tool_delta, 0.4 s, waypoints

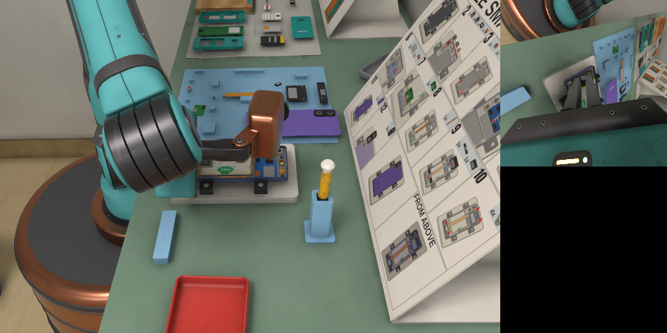R -107 460 540, 1 71 70, 1 -70 71, 10. Camera 1364, -2 66 75, 100 3 0

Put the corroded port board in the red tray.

R500499504512500500503
